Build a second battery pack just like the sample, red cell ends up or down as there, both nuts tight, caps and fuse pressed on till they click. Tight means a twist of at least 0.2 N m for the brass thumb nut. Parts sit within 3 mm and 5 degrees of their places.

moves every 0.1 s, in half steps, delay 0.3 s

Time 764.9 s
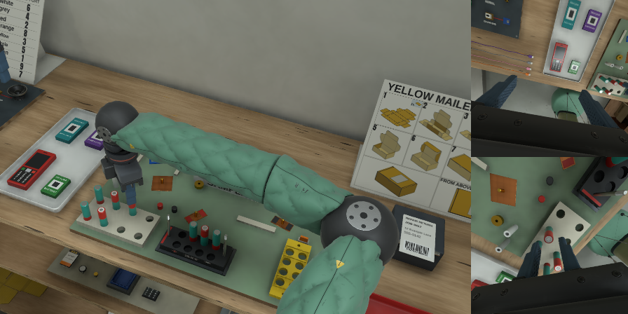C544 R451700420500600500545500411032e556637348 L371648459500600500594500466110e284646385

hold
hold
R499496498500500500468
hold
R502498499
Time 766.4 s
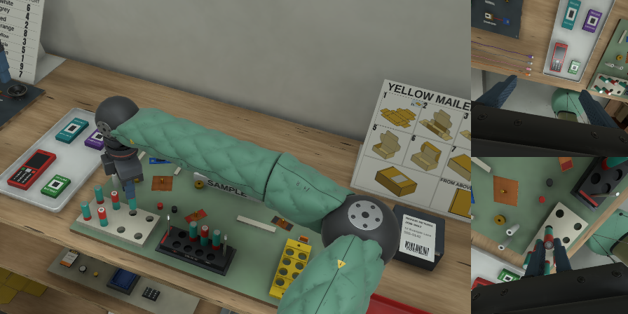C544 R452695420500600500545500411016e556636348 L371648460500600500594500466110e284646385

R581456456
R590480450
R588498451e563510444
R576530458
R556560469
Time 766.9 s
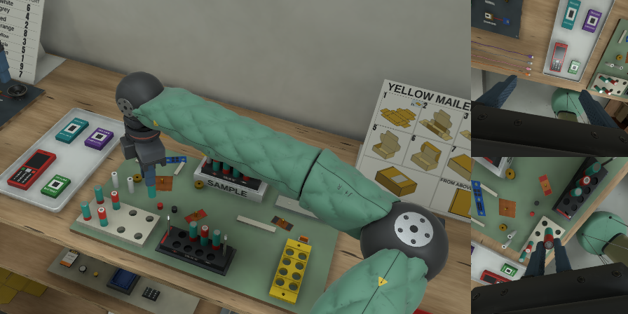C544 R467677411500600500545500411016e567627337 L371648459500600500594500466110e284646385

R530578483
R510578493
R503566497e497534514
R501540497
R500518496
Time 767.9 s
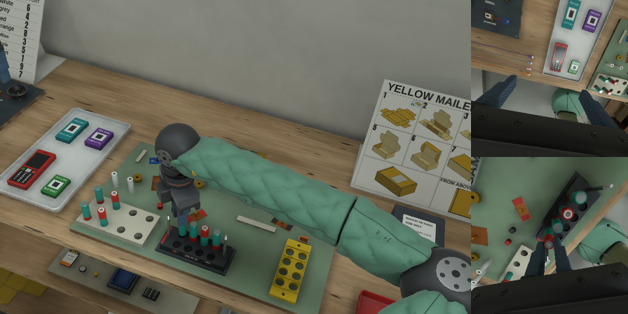C544 R482699403500600500545500410016e582638326 L371647459500600500594500466110e284646385

R499512498
R501512497
R501510497
R501508497
R501504497
hold
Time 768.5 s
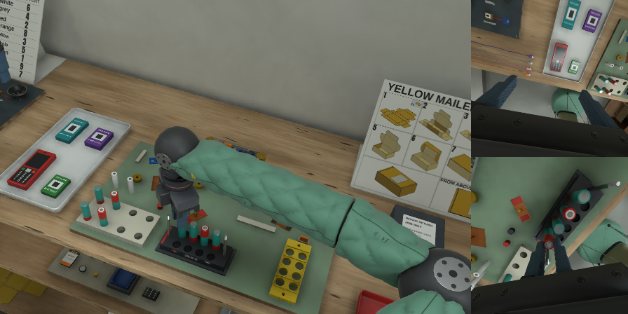C544 R482702404500600500545500411016e582639326 L371648460500600500594500466110e284646385

hold
R501498497500500500515
R501498497500500500505
hold
hold
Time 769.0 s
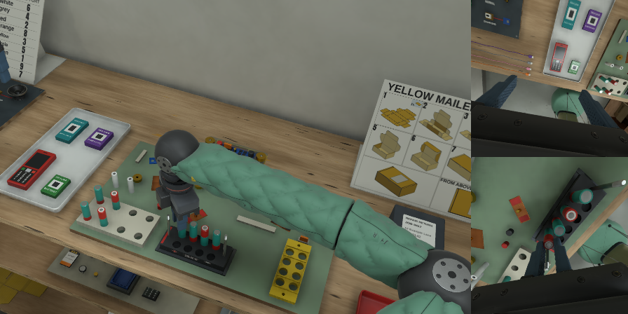C544 R482703404500600500545500411016e582640326 L371648459500600500594500466110e284646385

hold
hold
R501476497
R497452499
R483436501
R465434504500500500511
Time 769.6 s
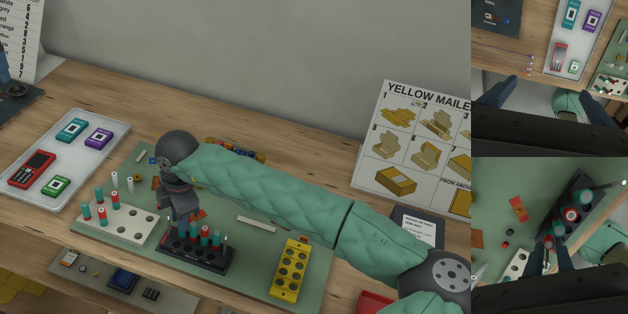C544 R482703404500600499545499411021e582640326 L371648460500600500594500466110e284646385

R438454512e448476546
R409482518e431482563
R400498520
R397498519
R399496518
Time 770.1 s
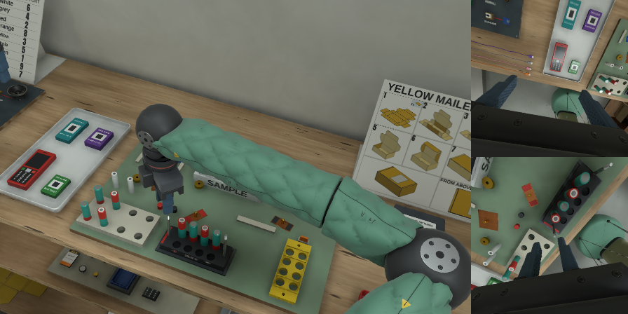C544 R471690406500600500545499411032e576633331 L371647459500600500594500466110e284646385

R401498517
R401502517e414506559
R403510518e413506555
R415524515
R432536510
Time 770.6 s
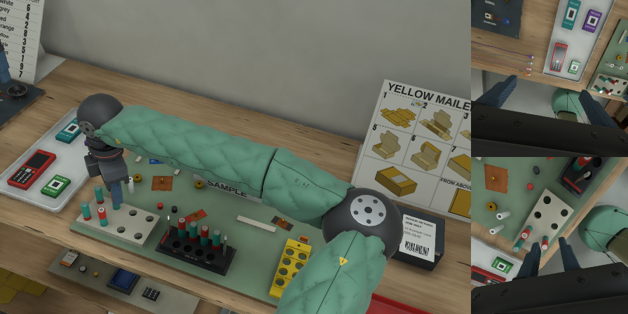C544 R444690412501600499545499410032e555631347 L371648460500600500594500465110e284646385

R459540507
R486534502
R499518498
hold
hold
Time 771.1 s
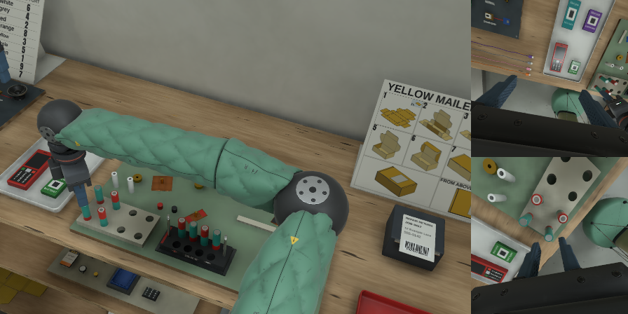C544 R426699416501600499544499410032e538634358 L371648460500600500594500465110e284646385

hold
R499510498
R501522497
R501524497
R501518497
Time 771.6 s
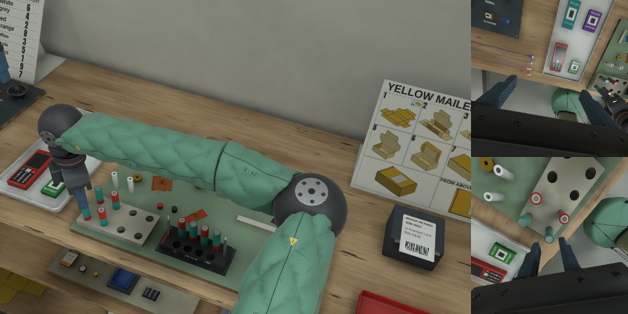C544 R425701415500600500545500411032e538635358 L371648459500600500594500466110e284646385

R501508497
hold
R501498497501500502468
hold
hold
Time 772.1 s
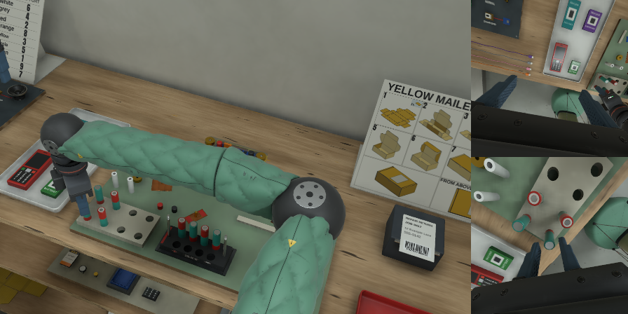C544 R425706416500600500545500411032e538638359 L371648460500600500594500466110e284646385

R501496497
hold
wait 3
R501476497
R501452497
R507426495
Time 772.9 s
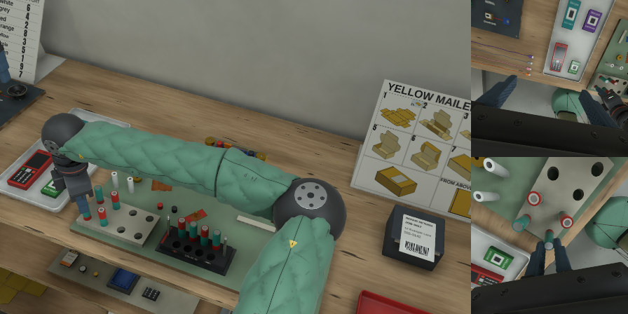C544 R425706415500600500545500411016e538639359 L371648460500600500594500466110e284646385

R515412494e502462488
R533410486
R554418479
R575442472
R590466467
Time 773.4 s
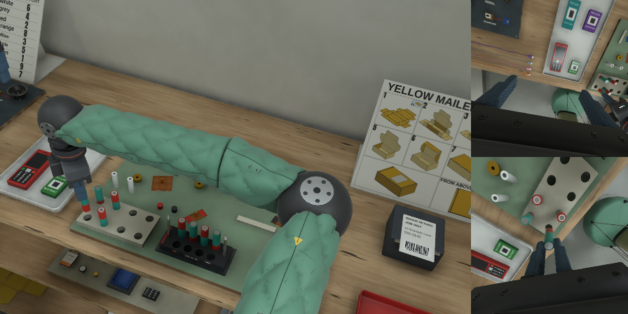C544 R427692415499600500545500411016e539631356 L371648460500600500594500466110e284646385

R598482464
R597492462e572508451
R599496461e573508447
R599496461e572514445
R599500461e571520443
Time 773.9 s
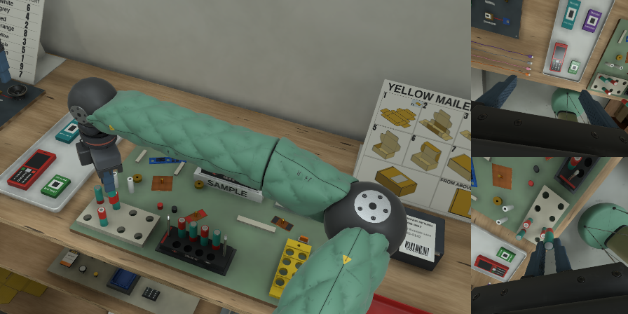C544 R447679408499600500545501411016e557627344 L371648459500600500594500466110e284646385

R597504462e565524443
R598510464e565526439
R598516464e563528435
R593528464e558532438
R586540467e553538442
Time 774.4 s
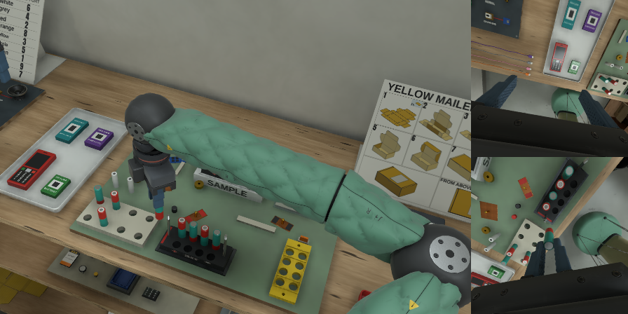C544 R473680398499600500545500411016e578629327 L371647459500600500594500466110e284646385

R567556473e539542459
R540564482e525542478
R522558490
R507540497
R501518497
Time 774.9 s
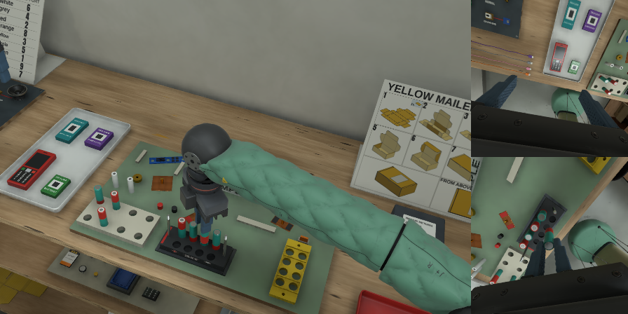C544 R496689390499600500545500411016e594637309 L371647459500600500594500466110e284646385

hold
hold
hold
R502502499
R502508499503500501500
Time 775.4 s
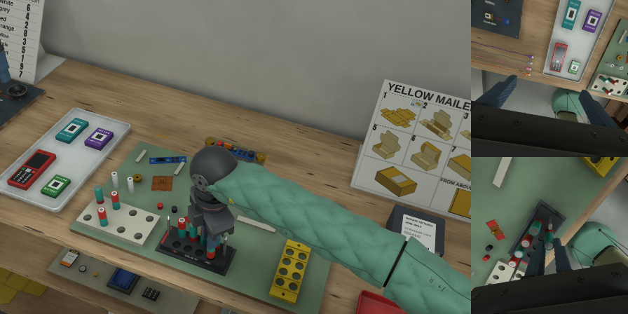C544 R499699389500600500545500411016e596642307 L371648460500600500594500466110e284646385

R501512497
R501512497
R501510497
R501508497
R501504497
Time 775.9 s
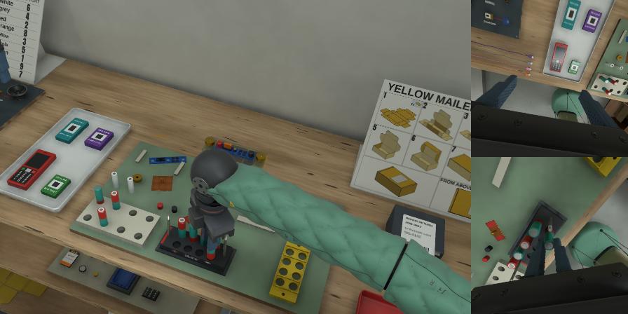C544 R499701389499600501545501411016e596643307 L371648460500600500594500466110e284646385

hold
hold
hold
R501498497500500500515
R501498497500500500505
hold
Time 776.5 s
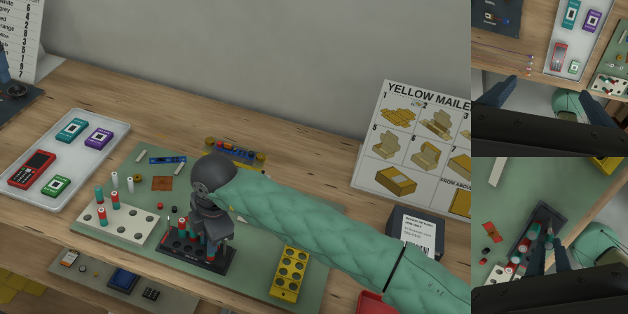C544 R499703389499600501545501411016e596644307 L371648459500600500594500466110e284646385

hold
hold
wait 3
R499474498
R492454501
R463448510e472472536
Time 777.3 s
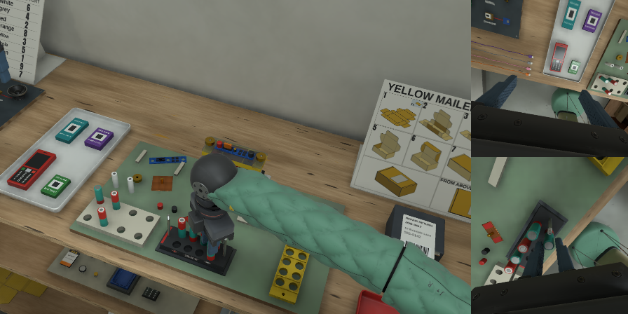C544 R499704389499600501545501411021e596644307 L371648459500600500594500466110e284646385

R431458521500500500511e452474565
R411468530e437480582
R401482534e429488588
R401490532e426490585
R401494532500500500500e421494584
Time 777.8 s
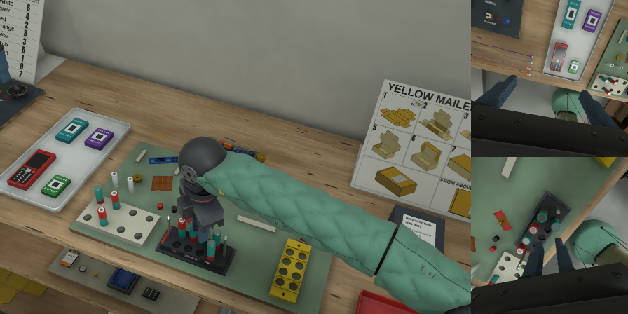C544 R491694392499600501545501411021e591638314 L371647459500600500594500466110e284646385

R401496532e420498581
R398498531e416500578
R399502533
R401506532500500500500
R408516529
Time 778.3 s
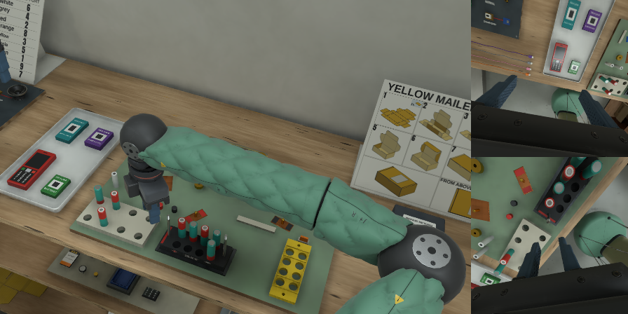C544 R464692401500600500545500410032e572634335 L371648460500600500594500465110e284646385

R423524525
R452530514
R481528506
R496516500
hold
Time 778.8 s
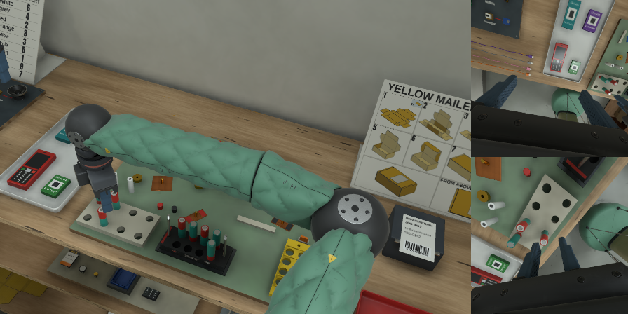C544 R439696410500600499545499411032e550635351 L371648460500600500594500466110e284646385

R501498497
hold
hold
hold
R501510497e493506505
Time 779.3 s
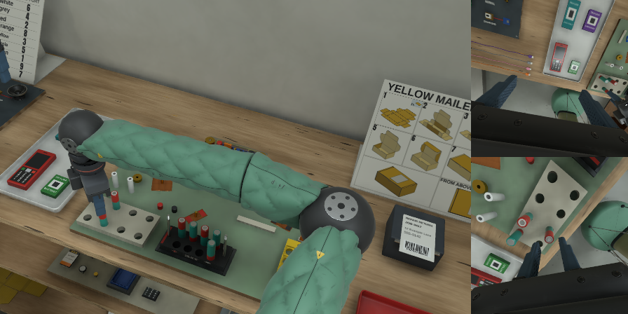C544 R436700411500600500545500410032e548637353 L371647459500600500594500466110e284646385

R501522497e492514508
R501522497
R501518497
hold
R501500497
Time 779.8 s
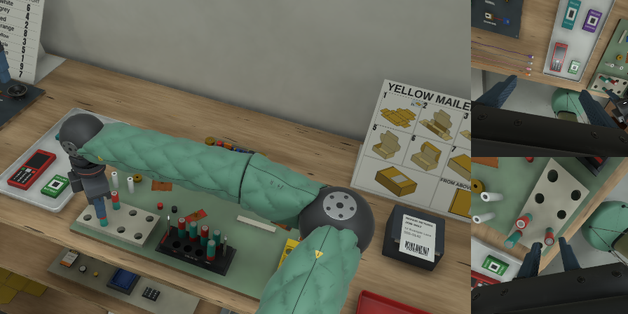C544 R436703411500600500545500410032e548638353 L371648459500600500594500466110e284646385

R501496497500500500468
hold
R501498497
hold
hold
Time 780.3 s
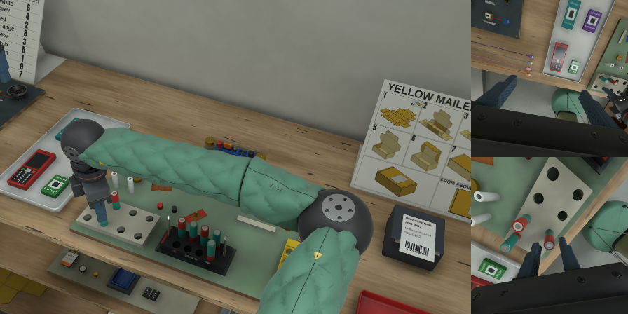C544 R436706411500600500545500410031e548639354 L371648459500600500594500466110e284646385

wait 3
R501474497
R501448497
R511420495
R526406489
R550412478
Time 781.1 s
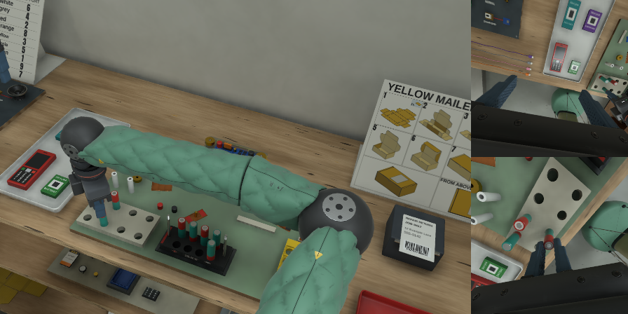C544 R436703411500600500545500410016e548639354 L371648460500600500594500466110e284646385

R570426472e550472459
R589450468
R599464466
R601484462
R603492462e573512438
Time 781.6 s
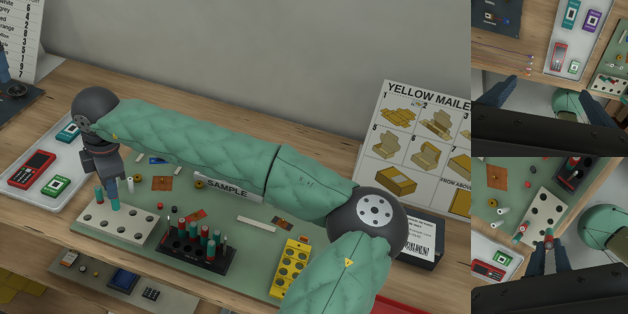C544 R448682407500600500545500411016e556629346 L371648459500600500594500465110e284646385

R603496462e569516437
R603500462e569520433
R595520463e562528438
R586542467
R560564478
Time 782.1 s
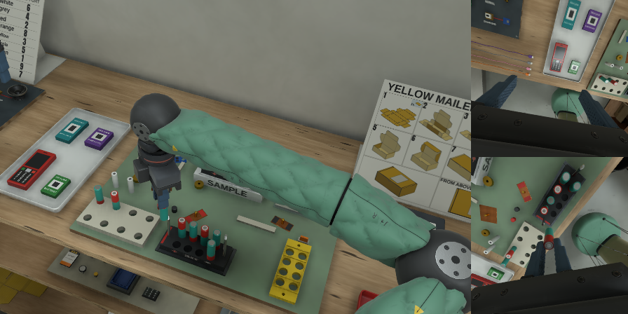C544 R478679397500600500545500411016e582630323 L371648459500600500594500466110e284646385

R536578487
R515568494
R503546497e502524506
R500520496
R500504496
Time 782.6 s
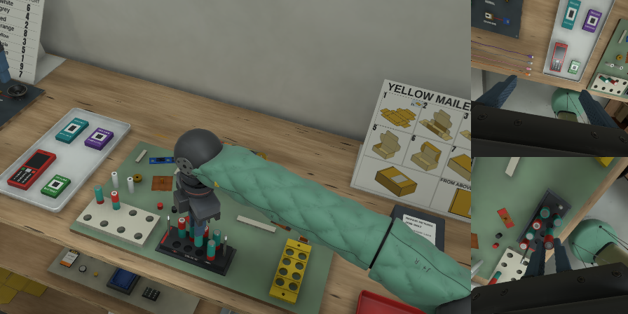C544 R492694392500600499545500411016e591639314 L371648460500600500594500466110e284646385

hold
hold
R502502499503500501500
R502508499
R501512497
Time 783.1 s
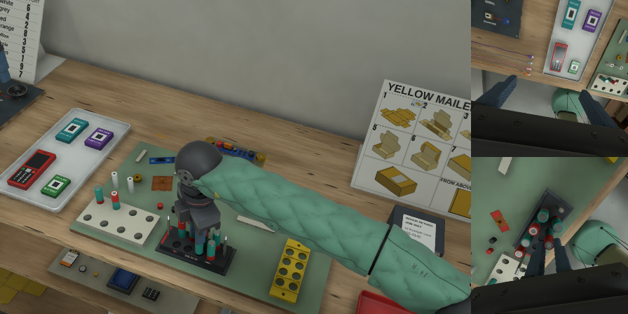C544 R492699391500600500545500410016e592641313 L371647459500600500594500466110e284646385

R501512497
R501510497
R501508497
R499504498
hold
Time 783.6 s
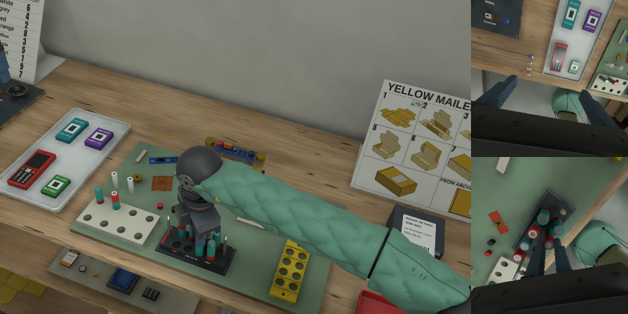C544 R493702392500600501545501410016e592643313 L371648460500600500594500466110e284646385

hold
hold
R501498497500500500514
R501498497500500500505
hold
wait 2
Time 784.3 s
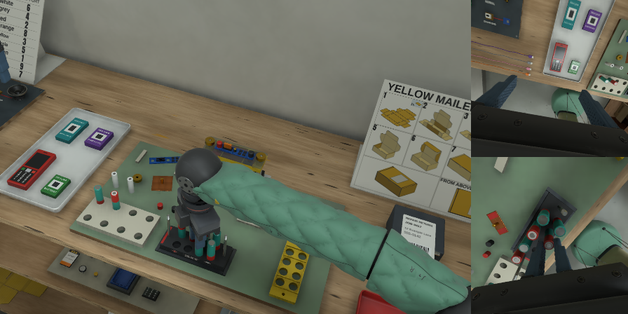C544 R492703392500600501545501410016e592644314 L371648459500600500594500466110e284646385

hold
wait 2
R501476497
R496456500
R473448514
R449452529500500500511e454476555
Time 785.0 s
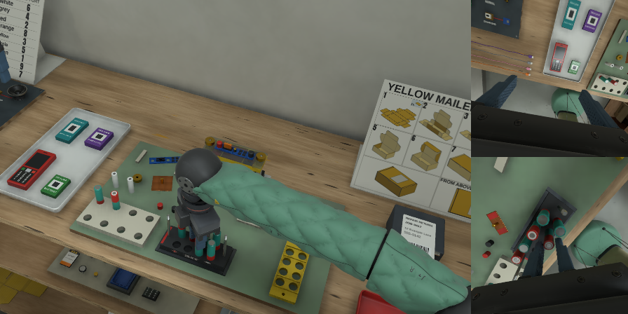C544 R492703392500600500545500410021e592644314 L371648460500600500594500466110e284646385

R428466540e438480573
R418482547e431488578
R414492548e426496580
R414494548e423502579
R416498547e422506576
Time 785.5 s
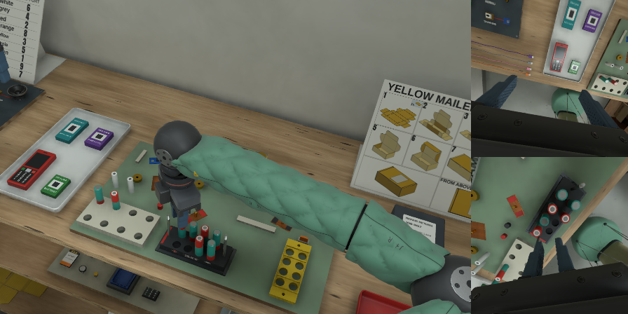C544 R480692399500600500545500410021e584637322 L371648460500600500594500466110e284646385

R416498547e417500571
R412498549
R414500548
R412504549
R418508547500500500500
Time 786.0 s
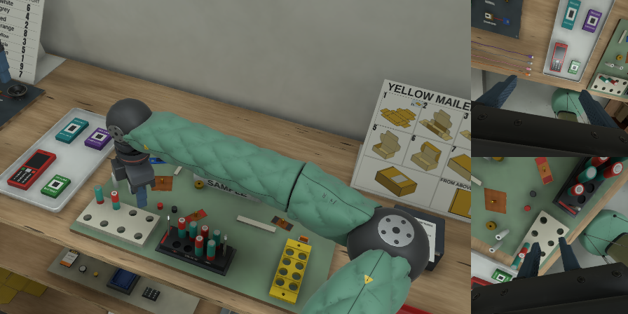C544 R457692413500600500545500410032e564635341 L371648460500600500594500465110e284646385

R422516542
R435524537
R461528521
R486526508
R500514500
